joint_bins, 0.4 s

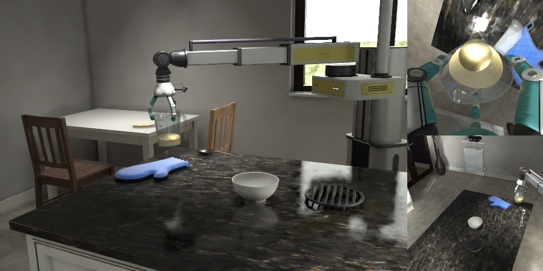R joints 3 211 211 1 -92 -48, 906 -32 185, -3 3 -100, 70 71 0, 109, tips 0 -63 147, 56 34 147, -50 30 147. Torso joints 861. Camera 1269 1739 509, -28 -93 -23, -96 29 -3

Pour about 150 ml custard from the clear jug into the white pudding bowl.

116 125 125 142 117 139 169 128 128 128 128 128 128 128 128 128 127
